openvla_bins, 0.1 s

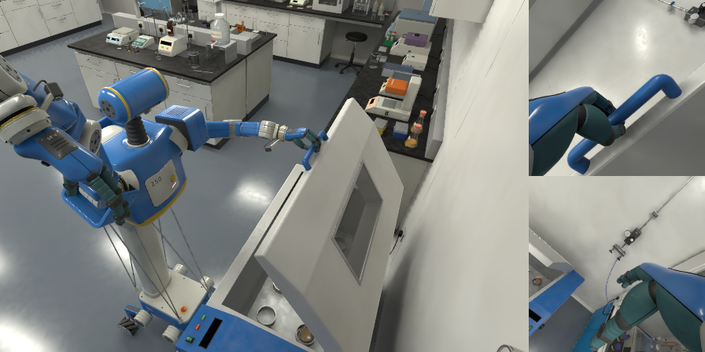R -281 43 538, -4 75 66, 90 31 -30, 96, tips 15 -12 123, 21 106 124, 4 106 125. L 207 -106 1282, 75 66 8, -50 48 72, 0, tips 15 -42 122, 20 -55 123, 5 -51 123. Base. Camera 1625, 3 -75 -66

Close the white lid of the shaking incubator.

128 127 128 128 128 128 255 128 128 128 128 128 128 128 128 128 115 133 140 127 129 127 0 128 128 128 128 128 128 128 128 128 128 128 128
